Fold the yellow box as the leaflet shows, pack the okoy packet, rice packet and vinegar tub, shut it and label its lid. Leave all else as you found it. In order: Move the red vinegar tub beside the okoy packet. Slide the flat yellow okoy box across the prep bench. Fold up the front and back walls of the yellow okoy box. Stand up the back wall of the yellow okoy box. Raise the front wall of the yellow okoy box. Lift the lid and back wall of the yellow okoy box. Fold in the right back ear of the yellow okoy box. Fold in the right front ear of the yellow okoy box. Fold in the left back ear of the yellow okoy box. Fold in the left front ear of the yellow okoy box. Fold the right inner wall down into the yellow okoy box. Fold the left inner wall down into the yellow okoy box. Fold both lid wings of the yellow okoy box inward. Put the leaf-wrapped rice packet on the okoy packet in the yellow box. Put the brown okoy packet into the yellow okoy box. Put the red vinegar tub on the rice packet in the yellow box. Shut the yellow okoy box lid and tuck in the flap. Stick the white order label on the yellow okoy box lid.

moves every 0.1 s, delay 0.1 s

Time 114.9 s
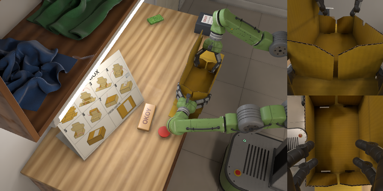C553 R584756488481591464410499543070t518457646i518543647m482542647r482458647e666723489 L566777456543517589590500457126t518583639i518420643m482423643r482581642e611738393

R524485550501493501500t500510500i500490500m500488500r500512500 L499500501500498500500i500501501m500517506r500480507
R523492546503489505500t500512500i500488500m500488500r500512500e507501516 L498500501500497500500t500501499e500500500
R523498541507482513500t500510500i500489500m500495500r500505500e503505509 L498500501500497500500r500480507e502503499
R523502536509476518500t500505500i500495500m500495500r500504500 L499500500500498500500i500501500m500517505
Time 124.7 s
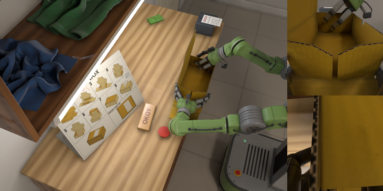C553 R576774504433569528460498408004t518488643i518508643m482511643r482490644e690758479 L564777457537518591593500462126t518585638i518416641m482420642r482579643e613739392

R500499503503500503500i500487495m500485493r500516493
Rt500510496i500485494m500484492r500517492
Ri500483493m500482491r500518491
Rt500511495i500482492m500481490r500519490
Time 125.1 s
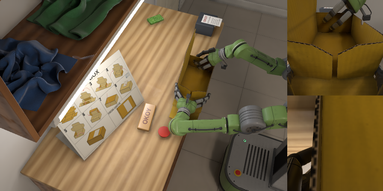C553 R576773505432567529460499408003t519489644i518508643m482510643r482490644e691759479 L564777457537518591593501462126t518585638i518416641m482420642r482579643e613739392

Rt500512495i500481491m500480489r500520489
Rt500513494m500479488r500521488
Ri500480490m500478487r500522488
Rt500514493i500479489m500477486r500523487
Rt500515493i500478489m500476485r500524486
Ri500477488m500475484r500525485
Rt500516492i500476487m500474483r500526484
Rt500517491i500475486m500473482r500527483
Rt500518491i500474486m500472482r500528483
Ri500473485m500471480r500529482
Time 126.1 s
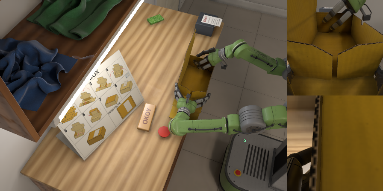C553 R576773505432567529460499408003t519489644i518508643m482510643r482491644e691759479 L564777457537518591593501462126t518585638i518416641m482420642r482579643e613739392

Rt500519490i500472484m500470479r500530481
Rt500520489m500469478r500531480
Ri500471483m500468477r500532479
Rt499521488i500470482m500467476r500532478
Rt499522488i500469481m500466475r500533477
Ri500468480m500465473r500534476
Rt500523487i500467479r500535475
Rt500524486m500464471r500536474
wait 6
Rm500463470
hold
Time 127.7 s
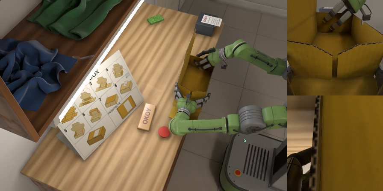C553 R576773505432567529460499408002t518489643i518508643m482509642r482491644e691759479 L564777457537518591593501462126t518585638i518415641m482420642r482579643e613739392

hold
Rt500522487i500468481m500465472r500534476
Rt500517492i500476488m500471479r500527484 Lt500501499i500501501m500512505r500488504
Rt500512495i500483493m500477484r500520489 Lt500504498i500497497m500500499r500501499
Rt500508497i500488496m500481488r500516492 Lt500506497i500494495m500490494r500511493
Rt500506498i500491498m500484491r500513494 Lt500506498i500494495m500489493r500513492
Rt500503499i500497500m500492496r500508497 Lm500489493r500511493
Rt500501500i500499500m500496498r500505498 Lm500495497r500505497
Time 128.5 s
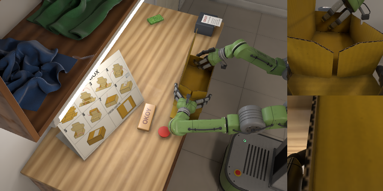C553 R576773505432567529460499408004t518488645i518508644m482510642r482490644e691759479 L565777457538518591592500461126t518592635i518410636m482410636r482589637e613739392

Rt500501500 Lm500499499
Rt500501500m500496498r501504498
Ri500498499
Rt500500499i500499499r501504498
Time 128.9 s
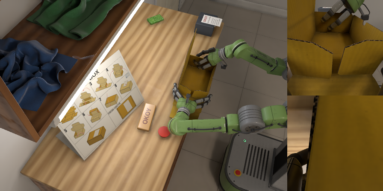C553 R576773505432567529460499408006t518487645i518510645m482511642r482489645e691759479 L565777457539518591592500461126t518592635i518408635m482408635r482592635e613739392

R502505500m500497499r501503499
R501511500
R501515500t500501500
R502516500500500501500i500497499m500495498r501505498
